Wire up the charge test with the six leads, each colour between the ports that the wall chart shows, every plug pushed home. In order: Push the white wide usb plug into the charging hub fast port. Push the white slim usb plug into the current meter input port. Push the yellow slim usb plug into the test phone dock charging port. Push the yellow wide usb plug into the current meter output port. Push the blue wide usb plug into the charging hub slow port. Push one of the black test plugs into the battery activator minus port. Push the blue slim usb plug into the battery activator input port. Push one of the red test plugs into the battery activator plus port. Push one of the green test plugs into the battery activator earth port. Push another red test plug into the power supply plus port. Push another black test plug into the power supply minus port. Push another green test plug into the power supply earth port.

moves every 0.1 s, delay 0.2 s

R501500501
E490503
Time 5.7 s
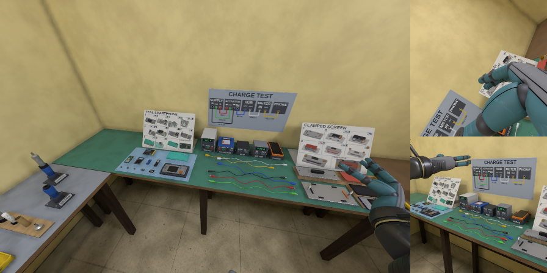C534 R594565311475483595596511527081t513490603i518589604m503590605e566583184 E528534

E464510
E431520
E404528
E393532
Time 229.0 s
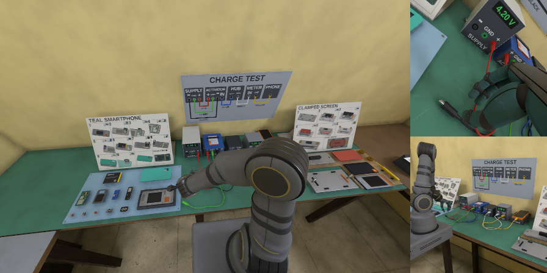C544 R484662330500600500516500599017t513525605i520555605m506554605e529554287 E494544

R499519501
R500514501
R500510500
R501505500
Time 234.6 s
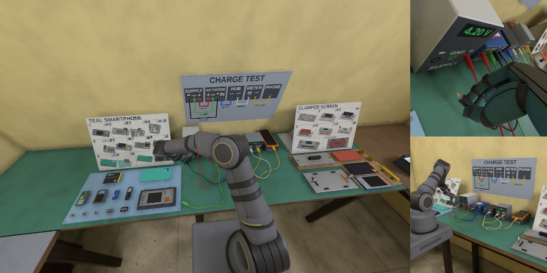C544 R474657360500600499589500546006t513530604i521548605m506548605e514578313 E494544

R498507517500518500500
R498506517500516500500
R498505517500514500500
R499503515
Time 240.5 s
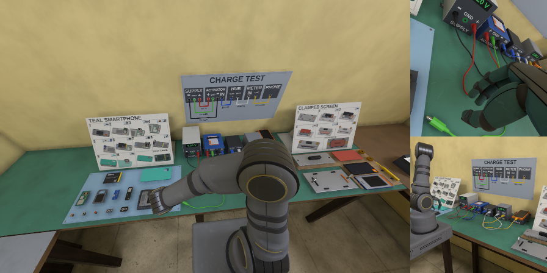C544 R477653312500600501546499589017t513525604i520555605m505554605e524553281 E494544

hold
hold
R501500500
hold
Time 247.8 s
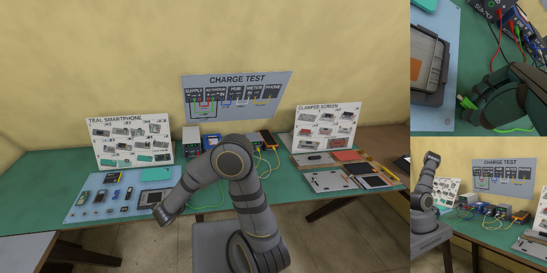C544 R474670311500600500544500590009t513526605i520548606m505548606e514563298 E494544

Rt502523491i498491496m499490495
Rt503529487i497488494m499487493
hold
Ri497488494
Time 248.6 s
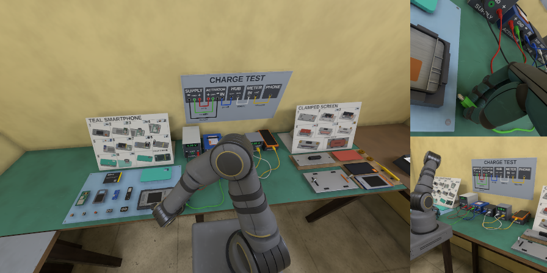C544 R474671311500600500544500590006t513529604i518547605m505547605e514563298 E494544

Rt505525489i499487495
hold
hold
hold
Rt503526488
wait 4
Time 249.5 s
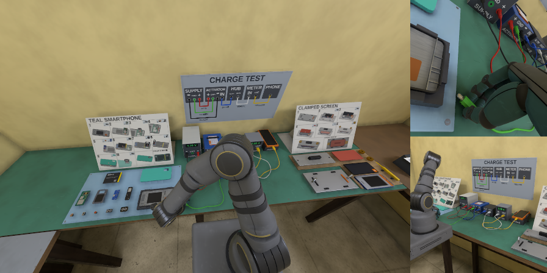C544 R474671311500600500544500590006t513529604i520547605m505547605e514563298 E494544

R501492502
R500483504
R500472506500503500500
R501465511500507500500
R503461522500511500500
R506463535500514500500e517491491
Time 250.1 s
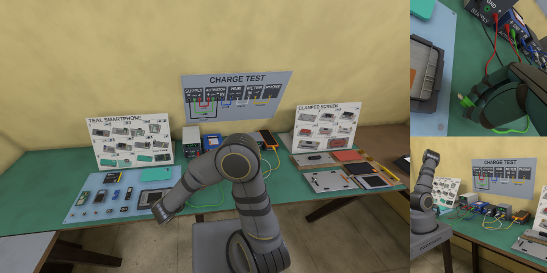C544 R474664312500600500546500589006t513529604i520548605m505547605e518558292 E494544

R510474548500517500500e512500507
R513487557500518500500e507509520
R514497561500518500500e502515528
R514502561500517500500e500519530
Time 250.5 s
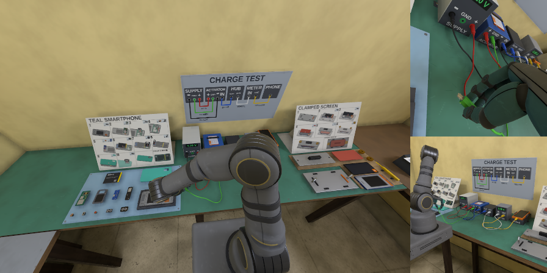C544 R476652326500600500562500579006t513529604i520548605m505547605e523557293 E494544

R513505556501516500500e498521530
R511508549501514500500
R508509539501511500500
R505509530501509500500
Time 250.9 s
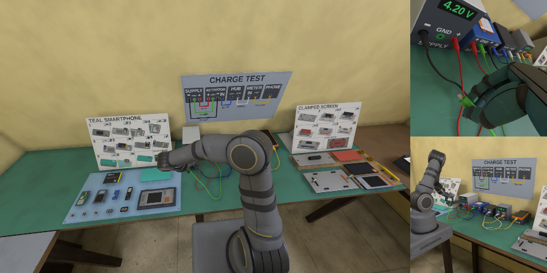C544 R481653348500600499578500563006t513529604i520548605m505547605e523565304 E494544

R503506518
hold
hold
hold
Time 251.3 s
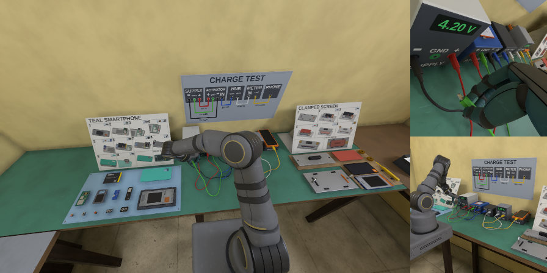C544 R483656358500600500584500555006t514529604i520548605m505547605e522569308 E494544

hold
hold
R499503508500508500500
R497508515500516500500
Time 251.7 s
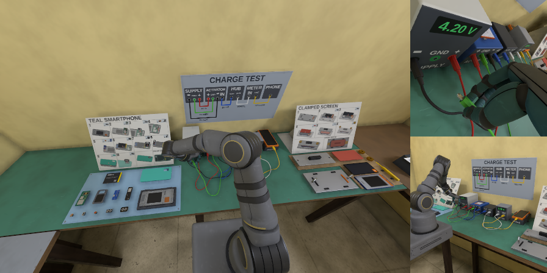C544 R483656358500600500584500555006t514529604i520548605m505547605e522569308 E494544

R496512521500521500500
R496512522500522500500
R497510523500522500500
R497508522500520500500
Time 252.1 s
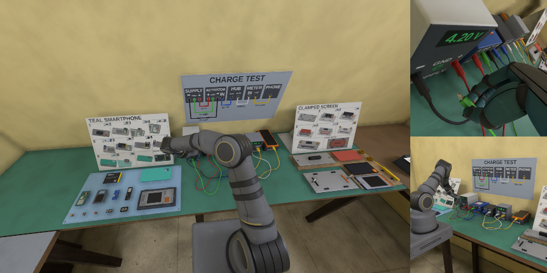C544 R481659365500600500594500534006t514529604i520548605m505547605e516578314 E494544

R498505519501513500500
R499503516
R500501512
R500500508
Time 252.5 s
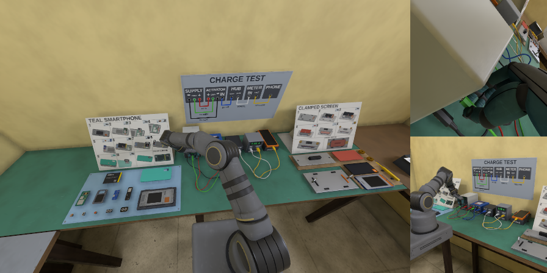C544 R480662372501600500599499516006t514529604i520548605m505547605e511588318 E494544

R500499506
R499499505
hold
hold
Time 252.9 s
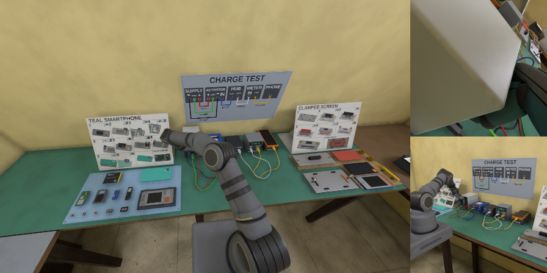C544 R480662375501600500599499516006t513529604i520548605m505547605e510590318 E494544

hold
R499500504
R499500507
R498500508
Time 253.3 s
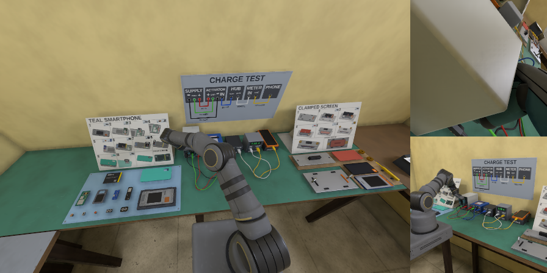C544 R480662375501600500599499516006t513529604i520548605m505547605e509591318 E494544

R498499509
R498500509
R498500509t505525488
R498500509502499501500
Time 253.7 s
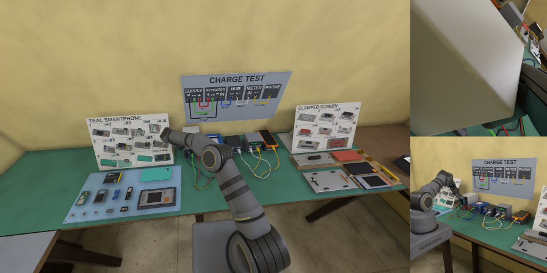C544 R479662377501600500599499515006t513529604i520548605m504547605e508592319 E494544

R498500509504499501500
R499499509505499501500i499491497
R499499508505499500500
Rm500489495e503501501
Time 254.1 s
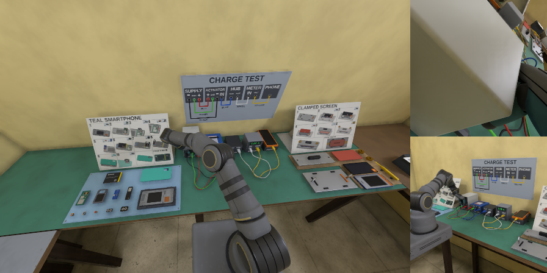C544 R479662378500600505599500515006t512530604i520549606m504547605e508591319 E494544

R500499508502499500500
R500499506
R501499503
R501499501
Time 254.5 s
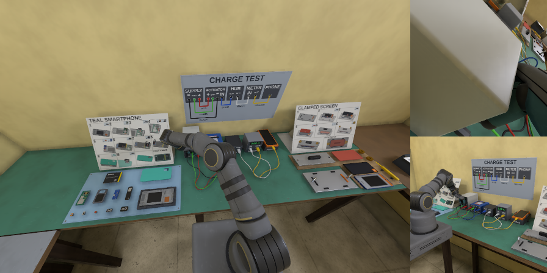C544 R479662377500600508599499515006t512531603i520549606m505548606e510590319 E494544

R502499500
hold
hold
hold
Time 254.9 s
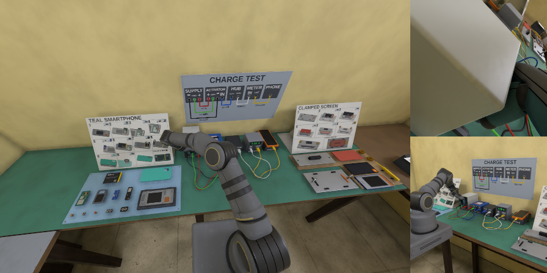C544 R479662376500600509599499516006t513530604i521549606m505548606e511589318 E494544

Rt502513495i499495498m500494497
R501499502t499500500i499500500m500499500
Rt500499500i500501500m500501500
R501497500t500499500i500502500m500502500
R501492497t501499500i500503500m500502500
R502485492t501498500i500503500m500503500
R503479483501500501500t500493500i500508499m500507499
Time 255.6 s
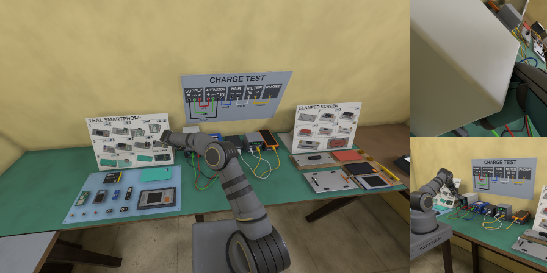C544 R480661376500600509599499516010t513528604i521551606m505550606e511588318 E494544

R503476474504500501500t500494500i500506499
R504477466510501501500i500504499
R504479462515502502500
R505478462519502503500
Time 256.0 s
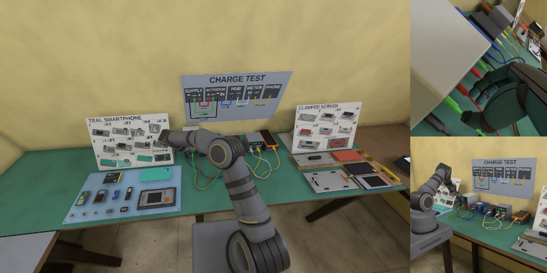C544 R480653367498599515599499516023t513522604i520558605m505557605e515577312 E494544

R505477464519502503500
R505479471516502502500i500499500
R503484478513501501500e493478464
R503487483510501500500e481479455
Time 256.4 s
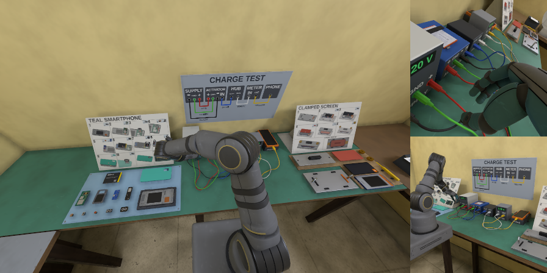C544 R482644355495592538599499513023t513522604i520558605m505557605e518563300 E494544

R502486484510501501500e476482447
R502485485509501502500e479487448
R502486487508501502500e483492452
R502486488508501501500e485496457
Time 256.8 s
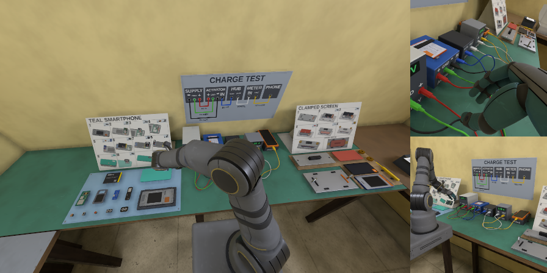C544 R482639349495586550599499512023t513522604i520557605m505557605e511556282 E494544

R502489492506501501500e490498469
hold
hold
hold
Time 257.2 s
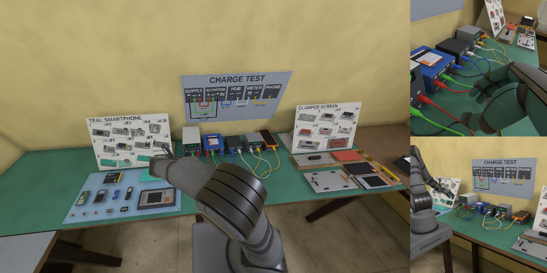C544 R483636346493582557599500511023t513522604i520557605m505557605e508555270 E494544

hold
hold
hold
hold
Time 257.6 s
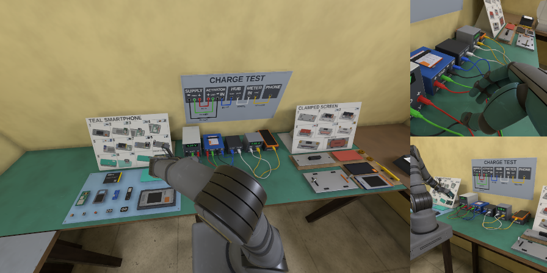C544 R483636346494582557599500511023t513522604i520557605m505557605e507555270 E494544

hold
hold
hold
hold
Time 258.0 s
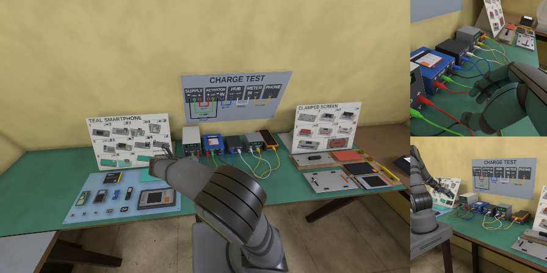C544 R483636346494582557599500511023t513522604i520557605m505557605e507555270 E494544

done
